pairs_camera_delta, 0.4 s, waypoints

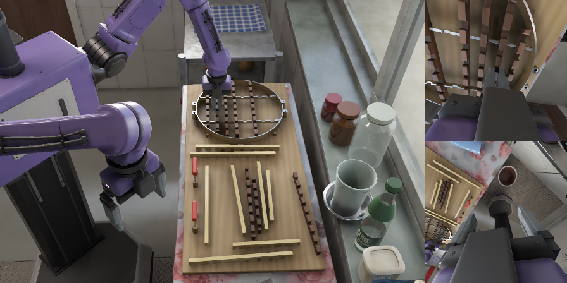R -141 123 825, 1 69 72, -69 53 -50, 94. L 15 -125 1533, 1 68 73, -100 2 -1, 9. Base. Camera 1074, -1 -69 -73

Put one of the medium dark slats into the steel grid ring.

R: position x=+0 y=+1 z=+0 rotation rx=+0.1 ry=+0.0 rz=+0.0 | L: position x=+0 y=+1 z=+0 rotation rx=+0.4 ry=+0.0 rz=+0.0 grip=+15 | base forward=+0 left=+0 turn_left=+0.0
